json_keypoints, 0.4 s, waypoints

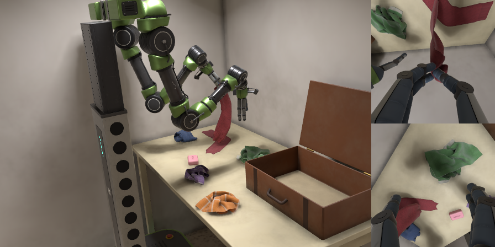R 551 -132 242, 7 0 -100, -67 -74 -5, 126, tips 0 -75 146, 12 74 147, -12 74 147. L 521 68 371, 55 -11 -83, 22 98 2, 0, tips 0 8 146, 12 -4 147, -12 -4 147. Base. Camera -457 -1692 815, 38 87 -31, 90 -42 -9
{"right": {"points": [542.7, -132.3, 361.4, 600.1, -78.0, 245.2, 501.6, -185.6, 238.1], "thumb": [0.0, -74.7, 145.6], "index": [11.5, 73.6, 146.5], "middle": [-11.5, 74.0, 147.0]}, "left": {"points": [455.4, 80.4, 470.3, 523.7, 77.3, 371.1, 519.3, 57.8, 370.7], "thumb": [0.0, 8.0, 145.8], "index": [11.5, -3.6, 146.9], "middle": [-11.5, -4.5, 147.2]}, "base": [0.0, 0.0, 0.000]}

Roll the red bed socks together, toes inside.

{"right": {"points": [542.7, -132.2, 361.4, 600.1, -77.9, 245.2, 501.6, -185.5, 238.1], "thumb": [0.0, -74.9, 145.3], "index": [11.5, 72.9, 147.2], "middle": [-11.5, 74.4, 146.8]}, "left": {"points": [455.4, 80.4, 470.3, 523.7, 77.2, 371.2, 519.3, 57.7, 370.8], "thumb": [0.0, -9.4, 137.3], "index": [11.5, 9.5, 140.3], "middle": [-11.5, 9.1, 140.7]}, "base": [0.2, 0.1, 0.000]}
